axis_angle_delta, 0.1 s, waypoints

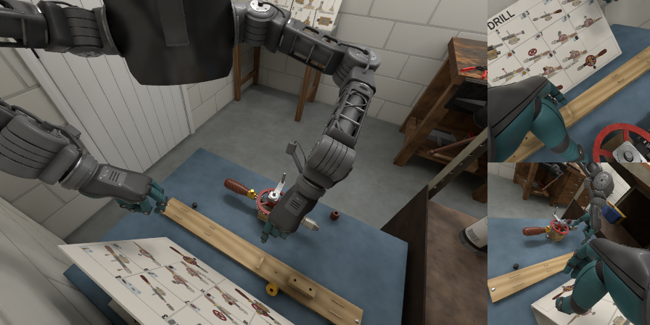R 486 -125 192, 0 0 -100, 18 98 0, 42, tips 15 18 124, 24 76 125, 6 76 125, -10 40 66. L 551 172 104, -15 -3 -99, -61 79 7, 61, tips 15 5 124, 15 -98 125, 6 -44 74, -10 -40 66. Base. Camera 785 28 614, -66 16 -73, 23 97 1

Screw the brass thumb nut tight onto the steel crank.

right position: 0.0 0.0 0.0; gripper: 4.3; thumb: 0.0 0.0 0.0; index: 0.0 0.0 0.0; middle: 0.1 0.0 0.0; ring: 0.0 0.1 0.0
left position: 1.4 -0.5 -0.4; rotation: 0.34 -0.07 0.94 5.5; gripper: 5.1; thumb: 0.0 -0.9 0.0; index: 0.0 0.9 0.0; middle: 0.0 0.0 0.0; ring: 0.0 0.0 -0.1
base: 0.0 0.0 0.0
